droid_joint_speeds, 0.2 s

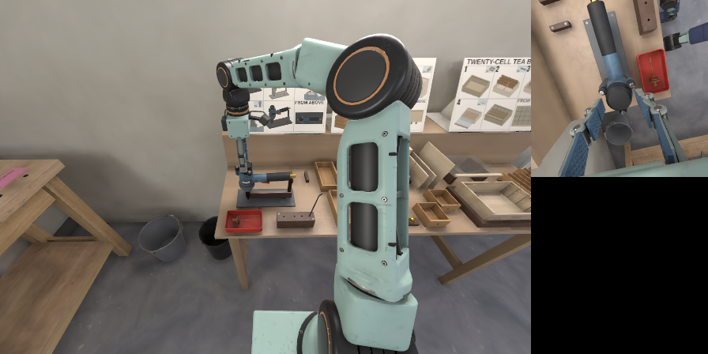R joints 6 36 47 80 -27 76 -49, 525 222 1042, -1 -1 -100, -100 -4 1, 59. Torso joints 331. Base. Camera 2 136 1471, 72 1 -70, 2 -100 0

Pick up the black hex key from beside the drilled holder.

[-0.03, -0.07, 0.03, -0.19, 0.06, 0.22, -0.05, 0.58, 0.000, 0.000, 0.000, 0.00]
